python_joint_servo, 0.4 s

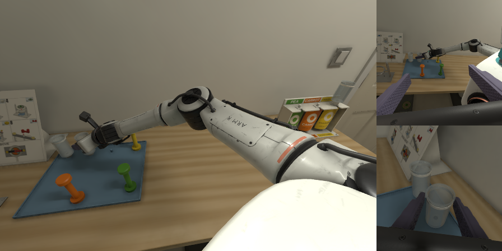R joints 87 14 -118 55 -142 16 75, 790 -66 934, 81 31 -50, 36 -93 0, 63. L joints 121 128 -36 130 -18 87 12, 149 272 1325, 68 -65 -34, -61 -76 25, 128. Torso joints 385. Base. Head -43 36. Camera 134 -60 1369, 59 -55 -59, -68 -73 0
right.servo_j([1.524, 0.250, -2.061, 0.961, -2.476, 0.275, 1.303])
right.gripper.move(0.063)
left.servo_j([2.109, 2.229, -0.623, 2.265, -0.316, 1.514, 0.208])
left.gripper.move(0.128)
torso.move(0.385)
base.move(0.000, 0.000, 0.000)
head.move(-0.752, 0.627)

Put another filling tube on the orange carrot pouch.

right.servo_j([1.523, 0.251, -2.058, 0.965, -2.481, 0.280, 1.304])
right.gripper.move(0.055)
